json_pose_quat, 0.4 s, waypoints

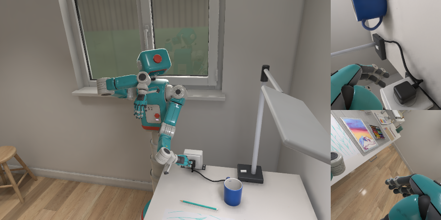R 300 28 375, 0 0 -100, 100 0 0, 63, tips 10 -8 81, 14 69 82, 3 70 83, -8 70 80, -19 69 68. L 285 212 94, -70 0 -72, -1 -100 0, 45, tips 9 -2 82, 15 -60 82, 0 -54 83, -7 -27 44, -14 -25 39. Camera 1226 392 827, -88 -24 -41, -24 97 -6
{"right": {"position": [0.300, 0.028, 0.375], "rotation": [0.001, -0.707, -0.707, 0.002], "gripper": 0.063, "thumb": [0.010, -0.008, 0.081], "index": [0.014, 0.069, 0.082], "middle": [0.003, 0.070, 0.083], "ring": [-0.008, 0.070, 0.080], "little": [-0.019, 0.069, 0.068]}, "left": {"position": [0.285, 0.212, 0.094], "rotation": [0.000, -0.926, 0.003, 0.377], "gripper": 0.045, "thumb": [0.009, -0.002, 0.082], "index": [0.015, -0.060, 0.082], "middle": [0.000, -0.054, 0.083], "ring": [-0.007, -0.027, 0.044], "little": [-0.014, -0.025, 0.039]}}

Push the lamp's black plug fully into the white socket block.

{"right": {"position": [0.299, 0.028, 0.375], "rotation": [0.000, -0.707, -0.707, 0.001]}, "left": {"position": [0.293, 0.212, 0.107], "rotation": [0.000, -0.926, 0.002, 0.378], "gripper": 0.048, "index": [0.016, -0.061, 0.083], "middle": [0.004, -0.060, 0.083], "ring": [-0.007, -0.027, 0.043]}}
